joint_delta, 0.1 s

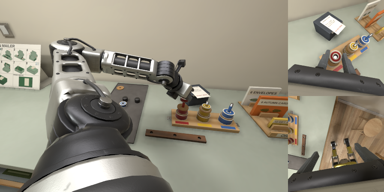R joints 129 6 -91 69 -54 106 -112, 398 14 380, 0 0 -100, 0 -100 0, 110. L joints 62 103 -71 124 -127 48 57, 419 472 138, 67 21 -71, 29 -96 0, 37. Torso joints 357. Base. Head 69 33. Camera 73 83 451, 31 78 -54, 93 -36 0

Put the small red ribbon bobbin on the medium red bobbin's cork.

L492496487498477487517494 B500500500
